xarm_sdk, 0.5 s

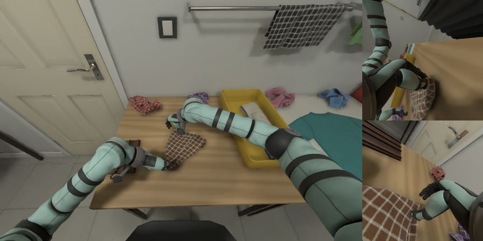R 549 36 48, 0 0 -100, 62 78 0, 40, tips 13 13 105, 18 65 106, 3 65 106. L 361 69 50, 30 -23 -92, 23 96 -16, 0, tips 15 -40 103, 19 -45 106, 4 -34 103. Base. Head 0 40. Camera 148 1 558, 67 0 -74, 0 -100 0
right.set_servo_cartesian([549.1, 36.1, 47.7, -179.9, 0.3, 141.7])
right.set_gripper_position(422)
right.move_thumb(12.5, 12.7, 104.6)
right.move_index(17.7, 65.4, 105.6)
right.move_middle(3.4, 65.3, 105.5)
left.set_servo_cartesian([360.7, 69.1, 50.3, -170.0, 20.1, 170.2])
left.set_gripper_position(0)
left.move_thumb(14.7, -40.0, 102.8)
left.move_index(18.6, -45.2, 106.4)
left.move_middle(3.8, -33.8, 103.2)
base.move(0.0, 0.0, 0.0)
head.move(-0.1, 40.2)

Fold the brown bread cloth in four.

right.set_servo_cartesian([550.5, 36.8, 34.3, -179.8, 0.1, 160.3])
right.set_gripper_position(421)
right.move_thumb(12.5, 13.0, 104.6)
right.move_index(17.7, 65.2, 105.6)
right.move_middle(3.4, 65.2, 105.5)
left.set_servo_cartesian([360.7, 69.1, 50.3, -170.0, 20.2, 170.2])
left.set_gripper_position(1)
left.move_thumb(17.1, -67.7, 85.2)
left.move_index(14.9, -18.1, 91.6)
left.move_middle(4.9, -26.9, 98.3)
base.move(0.0, 0.2, 0.0)
